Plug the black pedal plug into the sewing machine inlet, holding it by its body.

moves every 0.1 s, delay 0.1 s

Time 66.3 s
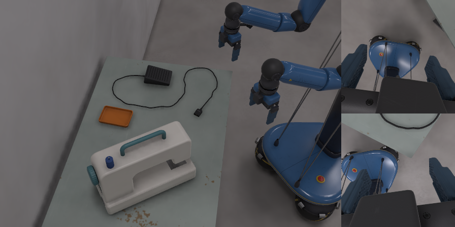C551 R564826605500600500451500587094e640790617 L585806501500600500451500587094e659772516

hold
B502498496
B508492486
B516485473
L496501502 B522480463
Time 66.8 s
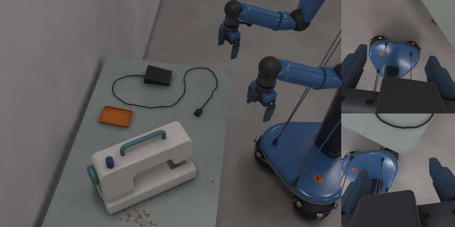C551 R562825612499600500455499589094e637790621 L578805507499600500454499589094e651772519

B525476458
B526475457
B523478460
B517484469
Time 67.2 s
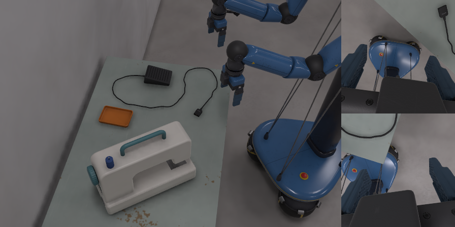C551 R548827638500600500468500595094e628790634 L549807531501600500467500595094e629772530

B510491481
hold
hold
hold
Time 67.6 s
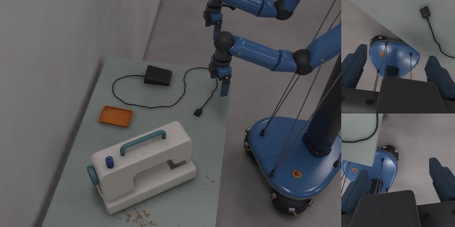C551 R550826641500600500470500595094e626790637 L548806534500600500469500595094e624772534

hold
hold
hold
R500500501
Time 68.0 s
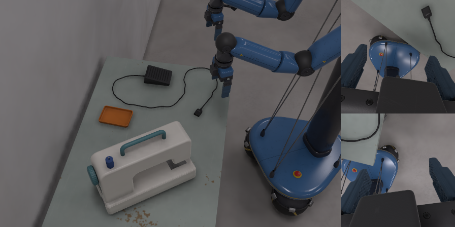C551 R549827641500600500470500595094e626790637 L547806534500600500469500595094e624772534

hold
hold
hold
R496491500500500503500 L494508509498492502500
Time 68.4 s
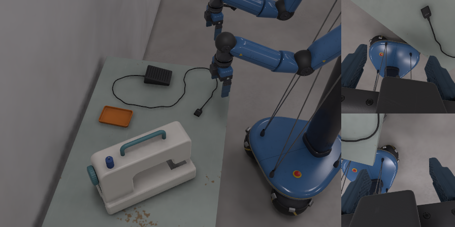C551 R549826640500600500470500595094e626790637 L548806534500600500469500595094e624772534

R491483501500500506500 L487517519496484503500
R491481502500500507500 L483524528495478505500
R494484501500500506500 L480527533495473507500
R498491500 L481529535495471508500
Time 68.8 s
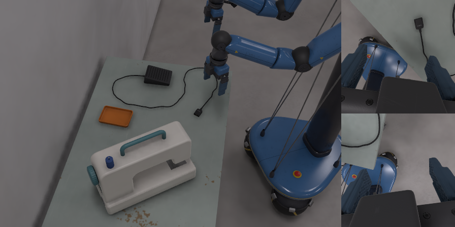C551 R546819641490600500470497595094e626790637 L541816546494600492440503580094e623771540

R500497500500500501500 L482528534495473508500
L486522527496479507500
L491515519497486505500
L496507510499493503500
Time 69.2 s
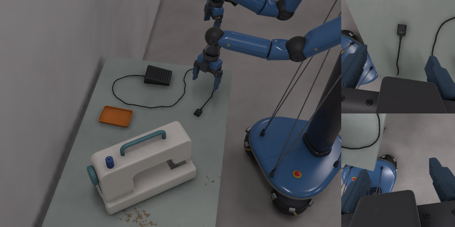C551 R546818641489599500470497595094e626790637 L535827558489598482417501555094e619766548

L499501503
hold
hold
R500501500 L500502500
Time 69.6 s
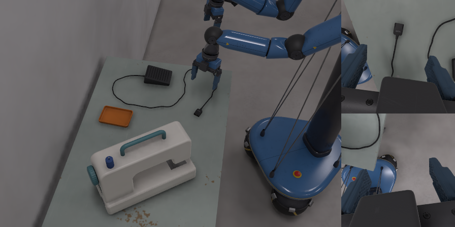C551 R546818641489599500470497595094e626790637 L535826558488598483416500555094e619766549

R500506500e500507500 L500507500e500507500
R500514500e500515500 L500513500e500515500
R500520500e500520500 L500519500e500520500
R500524500e501521500 L500524500e500520500
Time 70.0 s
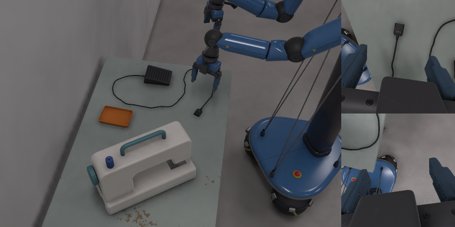C551 R546824641489599500470497595094e626795637 L535832558488598483417500555094e619771549

R500525500e502521500 L500525500e500520500
R500521500e501520500 L500521500e500520500
R500519500e500520500 L500519500e500520500
R500519500e500520500 L500519500e500520500
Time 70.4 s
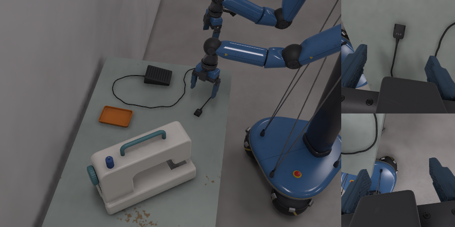C551 R546836641489599500470497595094e627804637 L534844558488598483417500555094e619780549

R500520500e500520500 L500520500e500520500
R500519500e500520500 L500519500e500520500
R500519500e500520500 L500519500e500520500
R500519500e500520500 L501519500e500520500
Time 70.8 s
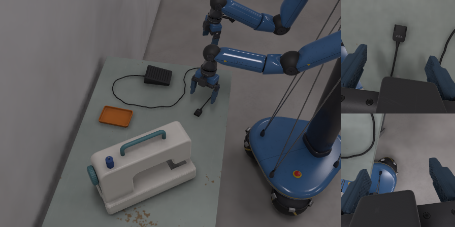C551 R546843641489599500470497595094e627813637 L534852558488598483417500555094e619789549

R501519500e500520500 L501519500e500520500
R501516500e499520500 L500516500e500520500
R500511500e498517500 L500511500e500518500
hold
